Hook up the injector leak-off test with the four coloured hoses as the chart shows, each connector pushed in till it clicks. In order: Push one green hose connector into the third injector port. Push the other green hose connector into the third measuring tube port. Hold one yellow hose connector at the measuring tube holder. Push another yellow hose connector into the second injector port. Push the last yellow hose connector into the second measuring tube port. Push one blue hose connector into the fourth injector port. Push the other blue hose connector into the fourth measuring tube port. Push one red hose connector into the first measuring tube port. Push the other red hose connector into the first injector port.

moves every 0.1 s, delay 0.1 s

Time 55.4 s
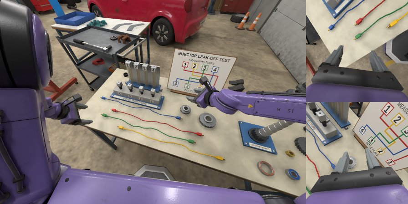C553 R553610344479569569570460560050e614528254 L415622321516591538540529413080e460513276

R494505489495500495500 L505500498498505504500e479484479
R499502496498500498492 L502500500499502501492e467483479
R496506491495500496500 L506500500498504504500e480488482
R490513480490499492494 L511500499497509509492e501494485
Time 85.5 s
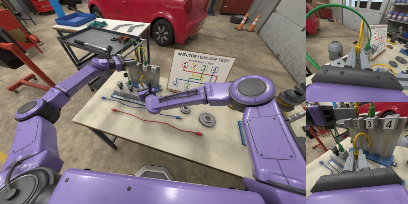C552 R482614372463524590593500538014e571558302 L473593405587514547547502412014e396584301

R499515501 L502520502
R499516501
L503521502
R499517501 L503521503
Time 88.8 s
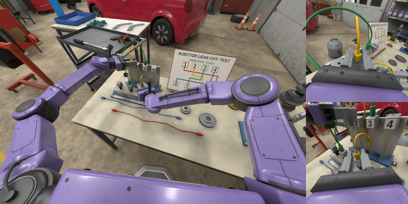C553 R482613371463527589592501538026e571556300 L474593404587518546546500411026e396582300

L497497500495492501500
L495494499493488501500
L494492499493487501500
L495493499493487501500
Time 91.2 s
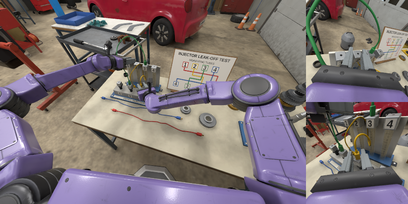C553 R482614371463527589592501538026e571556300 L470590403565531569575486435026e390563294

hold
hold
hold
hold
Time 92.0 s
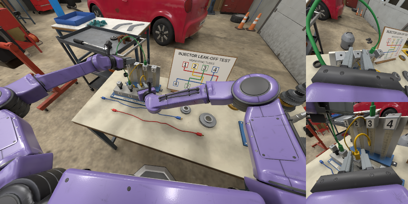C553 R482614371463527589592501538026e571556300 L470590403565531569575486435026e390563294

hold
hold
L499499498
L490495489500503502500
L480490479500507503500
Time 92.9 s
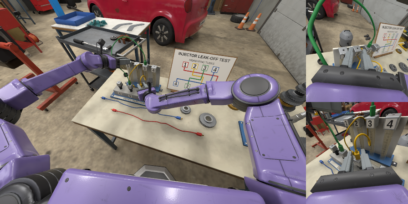C553 R482613371463527589592501538026e572556300 L461586394571535560567491426026e382566285

L467490470502521507500
L466492470502521507500
L466495472502521506500
L469497476502519504500
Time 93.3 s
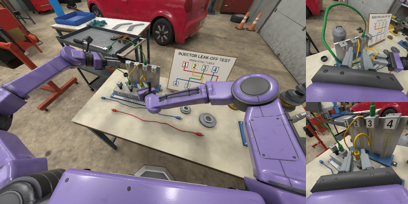C553 R482614371463527589592501538026e571556300 L450584384580540544549498413026e378568280

L478498484501514503500
hold
hold
hold
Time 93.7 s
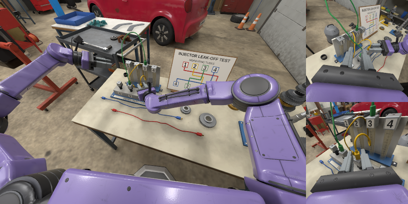C553 R482614371463527589592501538026e572556300 L443583379585542532536500407026e378568280

hold
hold
hold
hold
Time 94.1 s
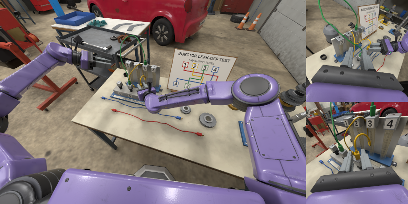C553 R482614371463527589592501538026e572556300 L443583379585543532535500406026e378568280

hold
hold
hold
L504519503500503501500
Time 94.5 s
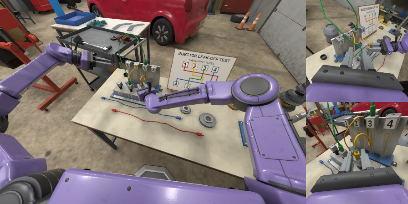C553 R482614371463527589592501538026e571556300 L443583379585543532535500406026e378568280

L508538506499506502495
L513556509499509503500
L516563511499509502500
L523560512
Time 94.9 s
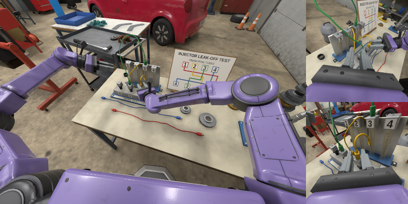C553 R482614371463527589592501538026e571556300 L445595381586545526529500404021e382570286

L528552512500503501500
L531539510
L531527509
L529519508
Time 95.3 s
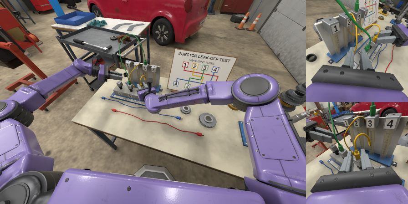C553 R482614371463527589592501538026e572556300 L453610384586545522525500403021e386574291

L527514507
L522512505
L517508504
L510505502
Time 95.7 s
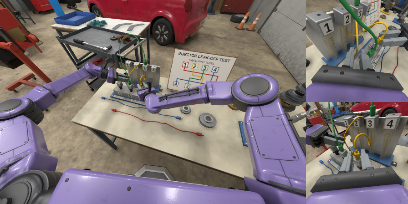C553 R482614371463527589592501538026e571556300 L463616387586546522525500403021e391576296

hold
hold
L501500500500500500479
hold
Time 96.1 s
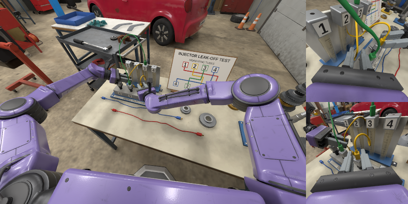C553 R482614371463527589592501538026e571556300 L464617387586546522525500403021e391577296

hold
hold
hold
hold
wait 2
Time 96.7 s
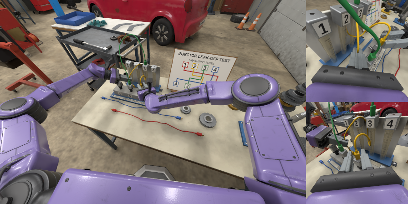C553 R482614371463527589592501538026e571556300 L465617387586546522525500403004e392577297

hold
hold
hold
hold
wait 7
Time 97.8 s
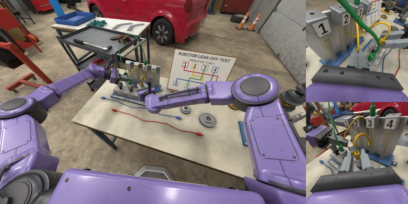C553 R482614371463527589592501538026e571556300 L465617387586546522525500403004e392577297

hold
R502499497 L500498501
R507494484 L502487504
R514487469500499500503 L504474508
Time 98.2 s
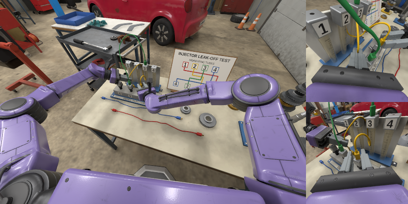C553 R482613370463527589592501538026e572555300 L464617387586546522525500403004e392576297

R520473463500496499500e528471485 L506461509
R523461466499492499500e539466478 L507455508500500501500
R522449481498488499503 L508453506500502504500
R518443497497485498500 L508453504499504506500
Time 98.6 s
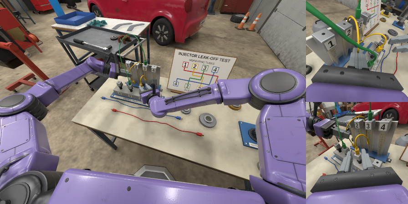C553 R488605360459528587590500543032e584546294 L466605390586546522525500403004e394571299

R511442515497484498500 L508452503499505508500
R502447528497483498500 L509452501498506509500
R489463540497482499500 L509452501498506509500
R477480548497482499500 L510453501498506509500
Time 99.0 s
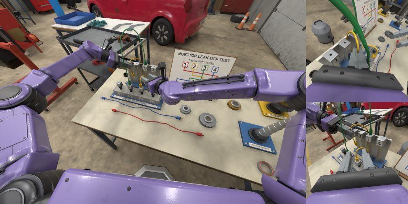C553 R492589363447531579583500556032e591540287 L468592391583553517520501402004e398565301

R472496548498484499500 L510458501498506509500
R473505543499488499500 L510464501498506508500
R481505528500492500500 L507476500
L504487499500502503500
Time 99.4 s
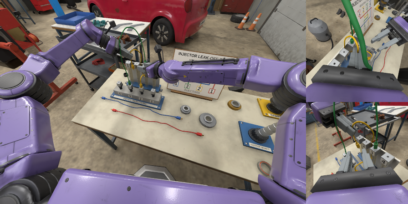C553 R484585378434534567571500570032e583540291 L472578391578561510513500401004e408556305

R496501504
R499501501500500500500
R499501500
hold
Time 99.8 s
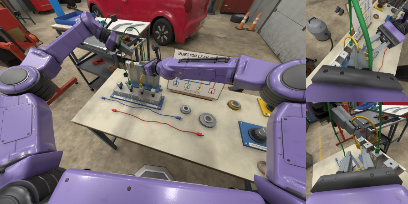C553 R482586382432534564569500573032e579542293 L473574391577563509511500401004e411554306

R497501504502499500500
R491503510505498499500
R485505517508496498494
R480507521510495498500
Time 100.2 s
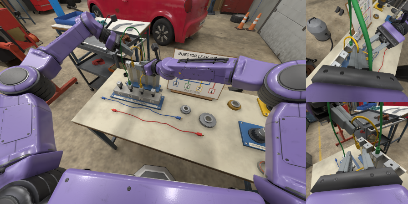C553 R480586383431533565568498574032e577545295 L473574391577563509511500401004e410554306

R477507523510495498500
R476508524509495498500
R477508521507496499500
R481507517
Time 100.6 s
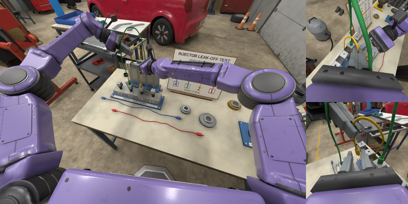C553 R473589391428528564563488577026e569554299 L473574391577563509511500401004e410554306

R486505512
R493502507501500500500
hold
hold
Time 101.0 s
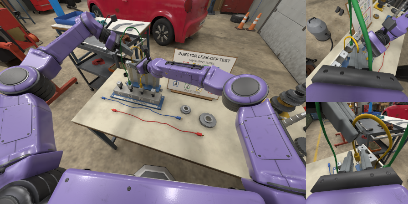C553 R468591395427526563562486577026e565557301 L473574391577563509511500401004e411554306

R500500500500500500474
R500500500
hold
hold
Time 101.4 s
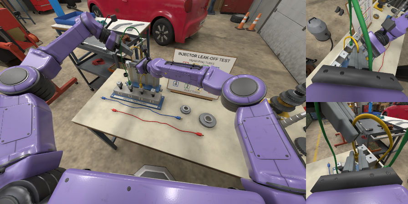C553 R468591395427526563562486577014e565557301 L473575391577563509511500401004e411554306

hold
hold
L500499500500500500522
hold
hold
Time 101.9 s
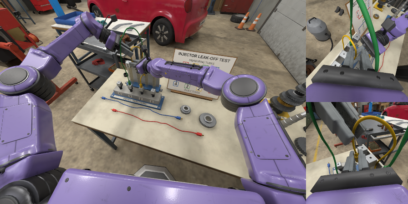C553 R468591395427526563562486577014e565557301 L473574391577563509511500401026e411554306

hold
L494495499
L482486498
L477482497
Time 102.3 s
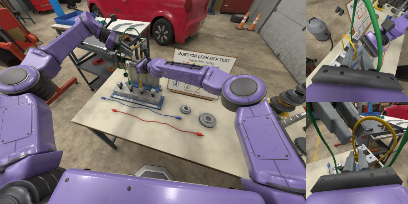C553 R468591395427526563562486577014e564557301 L472574391577563509511500401026e411554306

L482485497
hold
hold
hold
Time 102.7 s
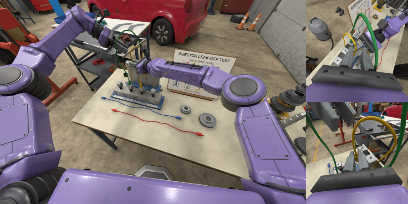C553 R468591395427526563562486577014e565557301 L466569391577563509511500401026e409552305

hold
hold
hold
R501497502499504500500e499498499 L489492499500499499500
R503494506497508500500e498498499 L472480497500497498500
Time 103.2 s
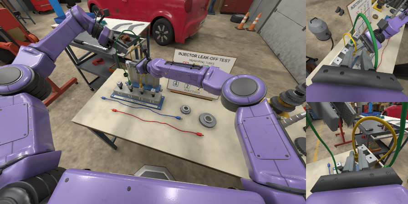C553 R468590395427526564563486577014e564557301 L466569390577563509511500401026e409552305

R504492510494513500500e496499499 L453476493502493494500
R505492512492517500500e493501500 L442484488503489491500
R506494514491519500500e489501500 L442504485503486488500
R507496517492520501500 L449524483503485486500
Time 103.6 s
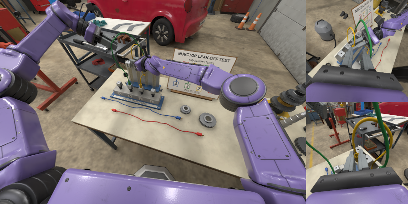C553 R470588399439531573574492566014e562557301 L450564388580556519522501402026e396553297

R510499519492521501500 L459536484503486486500
R511500519493521502500 L468538485503487487500
R511501517494520502500 L478528489503490490500
R509501514495517502500 L487516493
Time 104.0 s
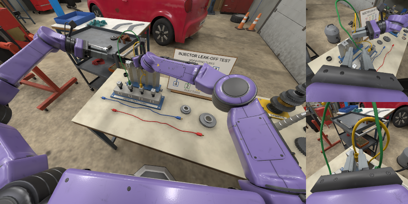C553 R473588405456537582588498548014e556557300 L438575383584543533537500407026e380564282

R507500510497512501500 L495506497
hold
hold
R501500500500501500500
